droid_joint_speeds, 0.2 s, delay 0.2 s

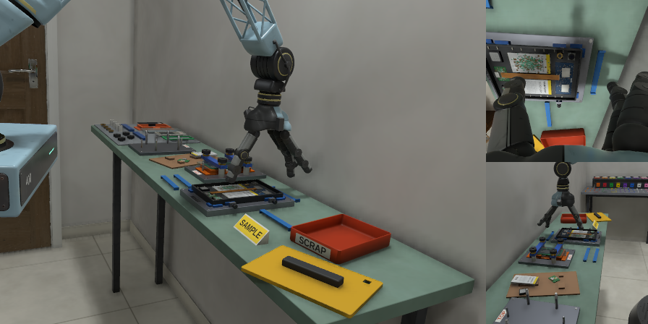R joints -17 36 10 103 -9 41 16, 664 272 71, 0 0 -100, 96 27 0, 152, tips 0 -92 176, 30 122 160, 0 90 178, -30 122 160. Torso joints 469. Camera 334 -782 360, 25 94 -23, 97 -23 8

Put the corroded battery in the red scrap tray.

[-0.02, -0.06, 0.01, 0.12, -0.01, -0.06, 0.01, 0.15, 0.000, 0.036, 0.002, 0.000, 0.000, 0.000, 0.000, -0.036, 0.001, 0.000, 0.000, 0.000, 0.000]
